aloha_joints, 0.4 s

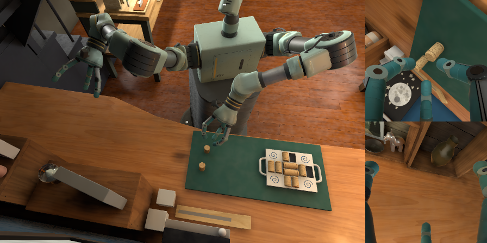R joints 133 18 55 129 50 136 104, 202 -617 267, 69 -53 -49, -61 -79 -2, 142, tips 0 -82 147, 71 41 147, -71 41 147. L joints 128 4 -111 122 -131 49 -102, 419 -156 90, 45 -53 -72, -47 54 -69, 37, tips 0 26 147, 23 -13 147, -23 -13 147. Torso joints 236. Base. Camera 754 -289 849, -50 3 -87, 16 99 -5
[2.231, 0.071, -1.942, 2.126, -2.282, 0.855, -1.781, 0.26, 0.000, 0.026, 0.147, 0.023, -0.013, 0.147, -0.023, -0.013, 0.147, 2.328, 0.318, 0.962, 2.246, 0.875, 2.372, 1.821, 1.00, 0.000, -0.082, 0.147, 0.071, 0.041, 0.147, -0.071, 0.041, 0.147, 0.236, 0.000, 0.000, 0.000]

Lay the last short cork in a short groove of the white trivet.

[2.210, 0.056, -1.955, 2.125, -2.329, 0.865, -1.769, 0.26, 0.000, 0.026, 0.147, 0.023, -0.013, 0.147, -0.023, -0.013, 0.147, 2.328, 0.318, 0.962, 2.245, 0.875, 2.372, 1.822, 1.00, 0.000, -0.082, 0.147, 0.071, 0.041, 0.147, -0.071, 0.041, 0.147, 0.236, 0.000, 0.000, 0.000]
